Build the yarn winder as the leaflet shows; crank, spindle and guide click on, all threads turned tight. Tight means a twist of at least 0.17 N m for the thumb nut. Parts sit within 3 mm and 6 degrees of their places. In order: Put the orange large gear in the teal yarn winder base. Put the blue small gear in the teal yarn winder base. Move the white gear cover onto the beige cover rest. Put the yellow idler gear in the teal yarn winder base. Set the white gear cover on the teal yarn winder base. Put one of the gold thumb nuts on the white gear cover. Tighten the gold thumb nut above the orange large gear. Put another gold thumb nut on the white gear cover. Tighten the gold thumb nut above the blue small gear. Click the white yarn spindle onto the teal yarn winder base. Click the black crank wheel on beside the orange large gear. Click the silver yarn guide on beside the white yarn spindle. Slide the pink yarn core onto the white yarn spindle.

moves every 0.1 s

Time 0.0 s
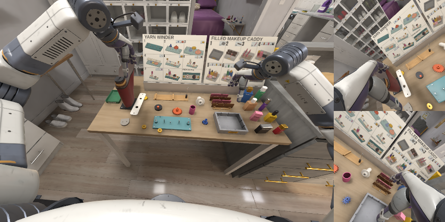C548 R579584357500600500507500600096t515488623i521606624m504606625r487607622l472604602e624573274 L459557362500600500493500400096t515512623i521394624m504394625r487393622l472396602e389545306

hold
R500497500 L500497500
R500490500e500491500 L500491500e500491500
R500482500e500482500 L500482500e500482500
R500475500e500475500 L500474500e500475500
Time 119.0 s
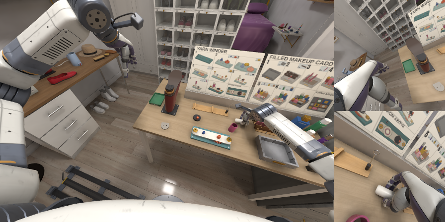C548 R621646358500600500553500585029t514525624i524569625m506569625r490543556l478541551e626591256 L459557362500600500493500400096t515512623i521394624m504394625r487393622l472396602e389545306

Rt500494500i500505500m500505500l501498505
Rr500498507l500499504
Rr500499504l500499503
Rt501500500r500500503l500500502
R500498500t501501500i500499500m500499500r500500502
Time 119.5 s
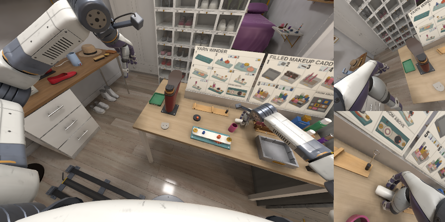C548 R621647358500600500553500585040t515519624i524574625m506574625r490541563l478539556e626591256 L459557362500600500493500400096t515512623i521394624m504394625r487393622l472396602e389545306

R498490501498500497500l501500502
R496481502495500491500t500501500r500500502
R491480506488500481500l500500502
R487485508482500472500r500499501
R485491510481500469500
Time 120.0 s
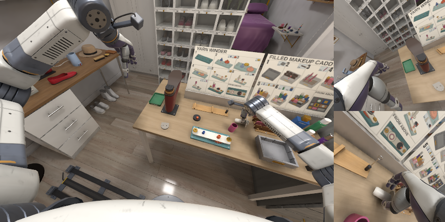C548 R619640360517598490553500585038t515520624i524573625m506573625r490541565l479539559e621592266 L459557362500600500493500400096t515512623i521394624m504394625r487393622l472396602e389545306

R487495509482500471500
R491499506487500478500
R494501504491500485500
R497502501495500492500
hold
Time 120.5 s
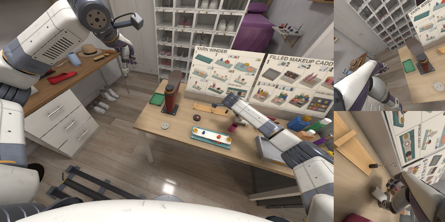C548 R615638362552579468553500585038t515520624i524573625m506573625r490540566l478539559e611593280 L459557362500600500493500400096t515512623i521394624m504394625r487393622l472396602e389545306

R500500500
hold
hold
R501508499500499500500
R502515499
R502521498500499500500
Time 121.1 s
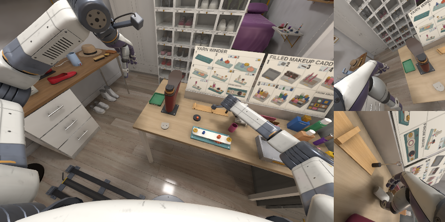C548 R616641361552579468552500585038t515520624i524573625m506573625r490540566l478539559e610594280 L459557362500600500493500400096t515512623i521394624m504394625r487393622l472396602e389545306

R500521500500499500500
R500518500
R500513500
R500506500
hold
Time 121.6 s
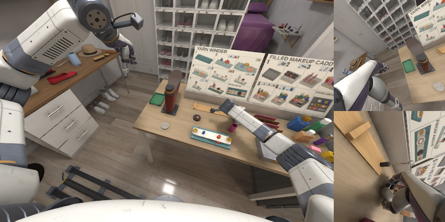C548 R616648361553579468552500586038t515520624i524573625m506573625r490540566l478539559e609597279 L459557362500600500493500400096t515512623i521394624m504394625r487393622l472396602e389545306

hold
Rt500505500i500495500m500496500
hold
R500500500t500505500i500495500m500496500
Rt500504500i500495500m500496500
Rt500504500i500495500m500496500
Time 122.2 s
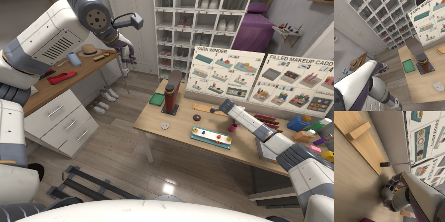C548 R616648361553579468552500586026t515526625i524566626m506567625r490540566l478539559e609597279 L459557362500600500493500400096t515512623i521394624m504394625r487393622l472396602e389545306

Rt500499500i500499500m500496500
Rm500495500
Rt501509498i499496499m500498499
Rt501518496i499492498m500496498r500500498l501500498
Rt502523493i499489497m500493497r500500497
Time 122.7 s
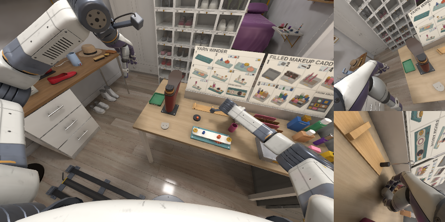C548 R616648361553579468552500586023t515528624i524565625m506566625r491540564l479539558e609597279 L459557362500600500493500400096t515512623i521394624m504394625r487393622l472396602e389545306

Rm500492497l501500497
Rt502520494i498488497m500491497r500500497
Rm499491496r500500497l500500498
Rr500500497l500500498
hold
Rr500500497l500501498
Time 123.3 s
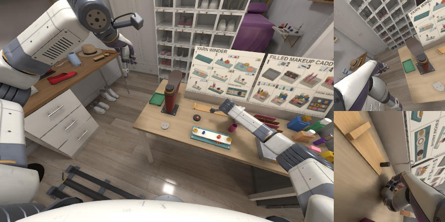C548 R616648361553579468552500586022t515528624i524565626m506565625r491540560l479540554e609597279 L459557362500600500493500400096t515512623i521394624m504394625r487393622l472396602e389545306

R500495500e503495501
R499486499501500501500r499501498l500501498
R494472497503500505500
R485460491507499512500
R474454486512499521500m500492497r500502499l500501499
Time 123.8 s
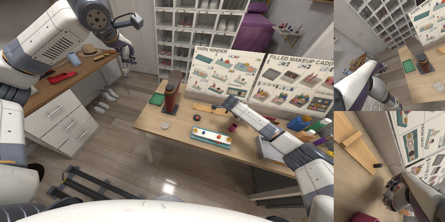C548 R613639360547584472551500586022t515528624i524565626m506565625r490540557l478541552e613594277 L459557362500600500493500400096t515512623i521394624m504394625r487393622l472396602e389545306

R465456480516498529500
R459463477519498534500e528492461
R456471475520498537500
R455477475520498538500
R454483475520498539500
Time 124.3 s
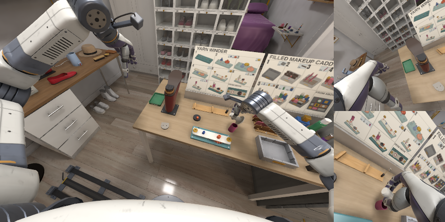C548 R591623351495600503548499588022t515528624i524565626m506565625r490542556l478542551e626590258 L459557362500600500493500400096t515512623i521394624m504394625r487393622l472396602e389545306

R455488476520498539500
R454493476519497540500
R454497476519497539500
R454502477519497539500
R457507478517498536500
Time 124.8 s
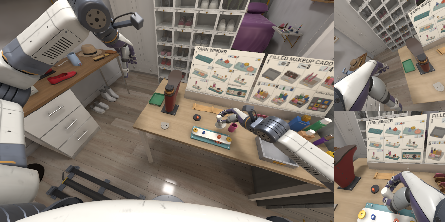C548 R567618341437571531544499590022t515528624i524565626m506565625r490542556l478542551e630590233 L459557362500600500493500400096t515512623i521394624m504394625r487393622l472396602e389545306

R462511481514498532500
R472514486511499524500
R483516491507499515500
R492514496504500508500
hold
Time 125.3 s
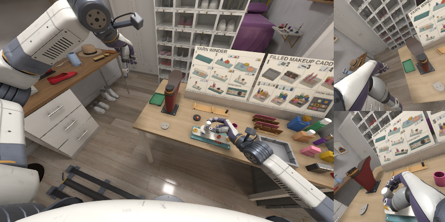C548 R554623335417539539542500591022t515528624i524565626m506565625r490542556l478542551e621604220 L459557362500600500493500400096t515512623i521394624m504394625r487393622l472396602e389545306

R499503500
hold
hold
hold
R500502500
R499503500501500500500
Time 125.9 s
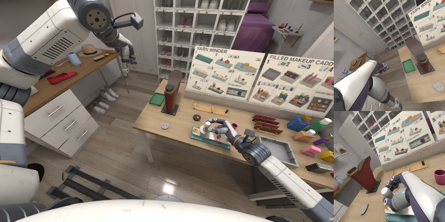C548 R553624335416537540543500591022t515528624i524565626m506565625r490542556l478542551e620605220 L459557362500600500493500400096t515512623i521394624m504394625r487393622l472396602e389545306

R499505500
R500505500
R500505500
R500505500
R500505500
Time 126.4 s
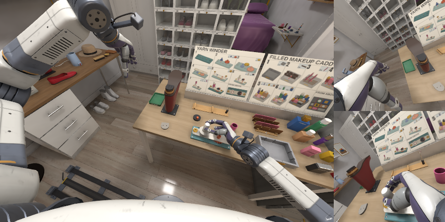C548 R553627335416537540542499591022t515528624i524565626m506565625r490542556l478542551e619606219 L459557362500600500493500400096t515512623i521394624m504394625r487393622l472396602e389545306

R500505500
R500505500
R500504500
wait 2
Rt501510498i499494498m500496499
Rt499500500i500499500m500499500
Rt500498500i500502500m500502500
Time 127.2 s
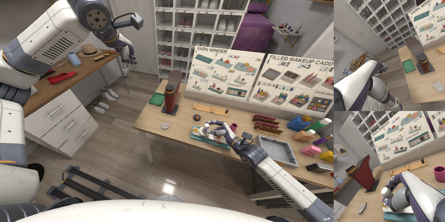C548 R553628335416537540542499591024t515527625i524565626m506566625r490542556l478542551e619607219 L459557362500600500493500400096t515512623i521394624m504394625r487393622l472396602e389545306

Rt500496500i500504500m500504500
Rt500492500i500510500m500509500r500499502l500499501
Rl500500503
Rt500496500i500504500m500504500r500499506l500499504
Rr500499504
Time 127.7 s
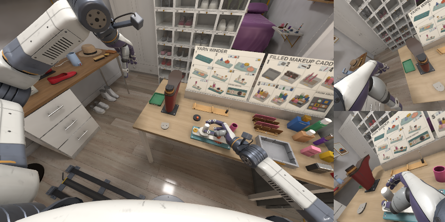C548 R553628335416537540542499591041t515519625i524575626m506575625r490541559l478541554e619607219 L459557362500600500493500400096t515512623i521394624m504394625r487393622l472396602e389545306

Rl501498504
Rt500501500r500500502
R499499500497503495500r500500502l501499503
R497498500493508487500r500500502l500500502e481520497
R496496499487513479500r500500502e476526506
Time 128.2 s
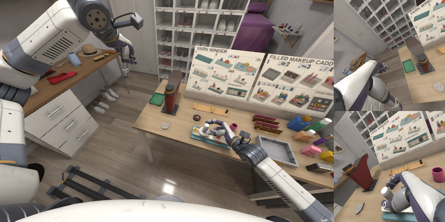C548 R552629334421545542546500589040t515519625i524575626m506575625r490540564l479539559e616610218 L459557362500600500493500400096t515512623i521394624m504394625r487393622l472396602e389545306

R497495500484516475500r500500502l500500501e476527523
R497495501482518473500e474528541
R496496502480518474500
R495496502478518475500
R495497503475518477500
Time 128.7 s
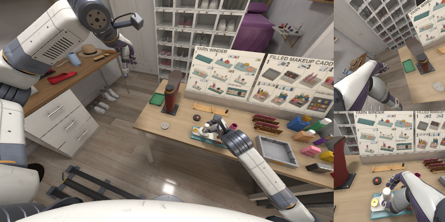C548 R553628335461583539570500571040t515520625i524575626m506575625r490540566l479539560e602623239 L459557362500600500493500400096t515512623i521394624m504394625r487393622l472396602e389545306

R494498504474518477500
R494501505479514482500e436517550
R496507503485510488500e418528513
R497514500488507493500e418528492
R499516499491505494500e441515491
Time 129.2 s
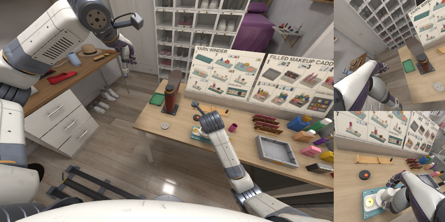C548 R552630335490598515584501554040t515520625i524575626m506575625r490540566l479539560e570632257 L459557362500600500493500400096t515512623i521394624m504394625r487393622l472396602e389545306

R500517500495503496500e471507492
R500516501498501498500t500506500i500493499m500495500e491504492
Re499502494
R499503500t500505500i500494500m500495500
Rt500505499i500496500m500496500
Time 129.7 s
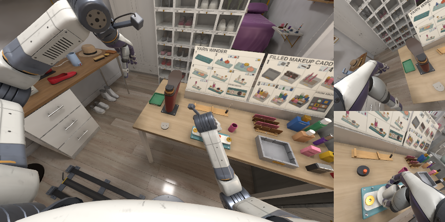C548 R552636335494599511586500551029t515525625i524568625m506570625r490540566l479539560e563634255 L459557362500600500493500400096t515512623i521394624m504394625r487393622l472396602e389545306

Rt500505500i500495500m500495500
Ri500495500
Rt500499500i500495500m500496500
Ri499500499m500495500
Ri499501499
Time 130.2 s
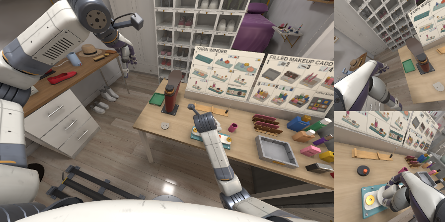C548 R552636335494599511586500551024t515525625i524563626m506565625r490540566l479539560e563634255 L459557362500600500493500400096t515512623i521394624m504394625r487393622l472396602e389545306

Rm500495500
Rt500507499i500498500m500499500
Rt501515497i499494499m500496498r500500498l500500498
Rt502521494i499491498m500492496r500500497l501500497
Rt502520494i499490497m500490496r500500497
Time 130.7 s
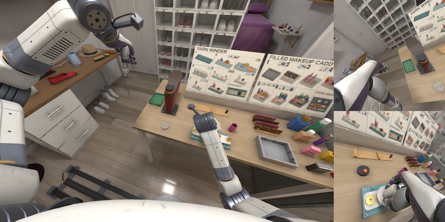C548 R552636335494599511586500551021t515527624i523564625m506564625r490540565l479539559e563635255 L459557362500600500493500400096t515512623i521394624m504394625r487393622l472396602e389545306

Rt501520494i499489497r500500497l501501497
R500502500t501520494m499489496r500500497
R500504500r500500497l500500498
R500506500t501521493r500500497l500500498
R500508500
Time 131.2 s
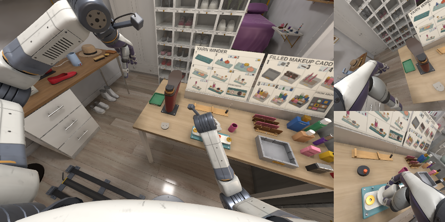C548 R552636335494599511586500551020t515528624i524562625m506563625r490540559l479540554e563635254 L459557362500600500493500400096t515512623i521394624m504394625r487393622l472396602e389545306

R500510500r500501498l500501498
R500512500
R500513500
R500513501t502522493m500491497r499501499l500501499
R500514500
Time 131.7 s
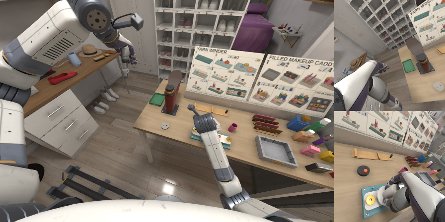C548 R552636336494599512586499551020t515527624i524562625m506563624r490541557l479541552e563635254 L459557362500600500493500400096t515512623i521394624m504394625r487393622l472396602e389545307

R501501501499500500500
R500501501r500501499l500500499
hold
hold
hold
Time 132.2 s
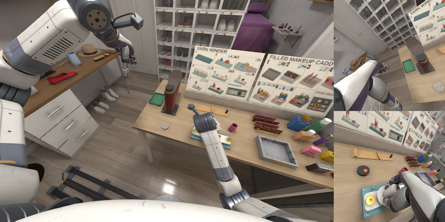C548 R552636335494599511586499551020t515528624i524562625m507563625r490542556l478542551e563635254 L459557362500600500493500400096t515512623i521394624m504394625r487393622l472396602e389545306

hold
R499500500
R499499500
R499498500
R500497500
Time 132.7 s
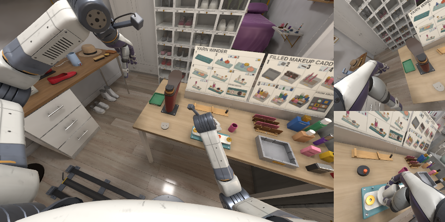C548 R552636335494599511586499551020t515528624i524562625m507563625r490542556l478542551e562635254 L459557362500600500493500400096t515512623i521394624m504394625r487393622l472396602e389545306

hold
hold
hold
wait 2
R500500500
R500502500t502516496i498493498m499492497r500501500
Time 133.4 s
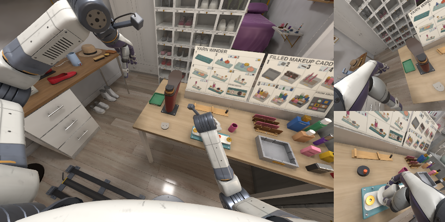C548 R552636335494599511586499551020t515528624i524562625m507563625r490542556l478542551e562635254 L459557362500600500493500400096t515512623i521394624m504394625r487393622l472396602e389545306

Rt501506499i499498499m500497499r500501500
Rt500499500i500501500m500501500r500499500
Rt500497500i501503500m500503500r500499500
Rt500495500i500505500m500505500
Rt500493500i500510500m500509500r500499504l500499504
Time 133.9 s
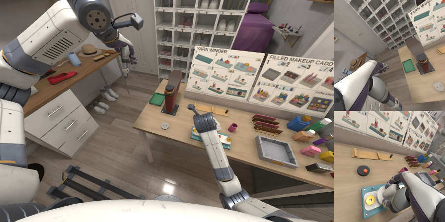C548 R552636335494599511586500551029t515523624i524567625m506567625r490542556l478541551e562635254 L459557362500600500493500400096t515512623i521394624m504394625r487393622l472396602e389545306

Rt500496500i499507500l500499503
Rt500499500m500504500r500499507l501498506
R500498500l500500503
R500490500r500500504l500500503
R500479502499498500500t500494500i500506500m500506501e491497512
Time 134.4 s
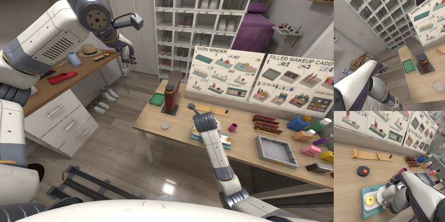C548 R552634335494599511586500551038t515520624i524573625m506573625r490541564l478540557e562634255 L459557362500600500493500400096t515512623i521394624m504394625r487393622l472396602e389545306

R499468510499489500500t500487500i500513500m500513501r500500502e491493522
R498463520498479499500m500511500l501500501e496490529
R498469528498470498500
R498479534498464497500e525484528
R499490536499461497500l500499501e546481524
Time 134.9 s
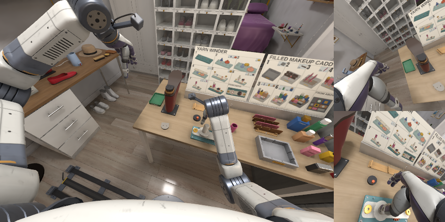C548 R551620347494600504555500583063t515508624i524586625m506585625r490540566l479540559e564629268 L459558362500600500493500400096t515512623i521394624m504394625r487393622l472396602e389545306

R499498536499460497500e551478520
R499506535499460497500e540481514
R497511534499461498500e526484511
R497520534500462498500
R497527532501465498500
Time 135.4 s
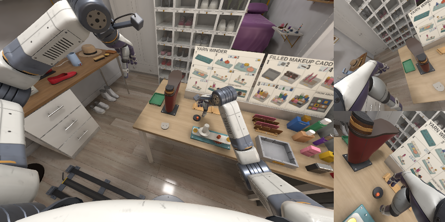C548 R550623362498600499498501600063t515507624i524586625m506586625r490540566l478539559e581620276 L459557362500600500493500400096t515512623i521394624m504394625r487393622l472396602e389545306

R499534526501472498500
R499535518501480499500
R500531509501489500500
R500523503
R500512500501499500500
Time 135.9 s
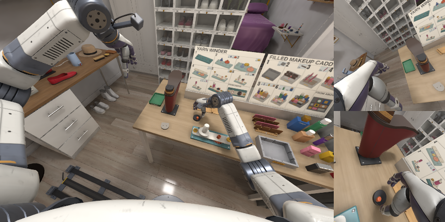C548 R550638370500600500467500595063t515507624i524586625m506586625r490540566l478539559e584619276 L459558362500600500493500400096t515512623i521394624m504394625r487393622l472396602e389545306

R500505500
hold
hold
hold
R500508498
R500516498
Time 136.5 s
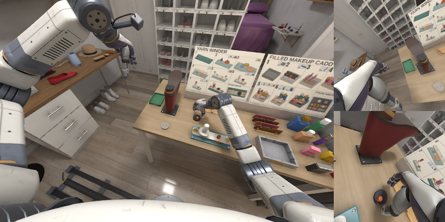C548 R550641370500600500467500594063t515507624i524586625m506586625r490540566l478539559e584620275 L459558362500600500493500400096t515512623i521394624m504394625r487393622l472396602e389545306

R501523498
R500523499
R500520499
R500514500
R500507500
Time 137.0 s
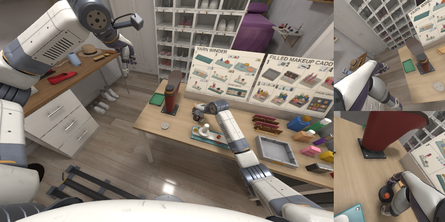C548 R550650370500600500467500595063t515507624i524586625m506586625r490540566l478539559e583622272 L459558362500600500493500400096t515512623i521394624m504394625r487393622l472396602e389545306

R500503500
hold
Rt500506500i500495500m500495500
hold
Rt500505500i500495500m500495500
Rt500504500i500495500m500495500
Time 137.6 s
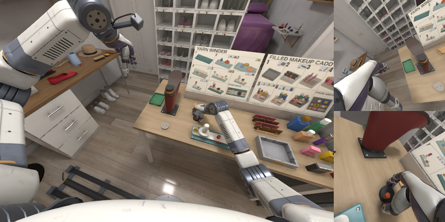C548 R550650370500600500467500594054t515512624i523581625m506581625r490540566l478539559e583622272 L459558362500600500493500400096t515512623i521394624m504394625r487393622l472396602e389545306

Rt500504500i500495500m500495500
Rt500504500i500495500m500495500
Rt500499500i500499500m500499500
Rt500510499i500496499m500496499r500500499l500500499
Rt501520497i499492499m500492498r500500497l501500497
Rt502527494i499488498m500488497
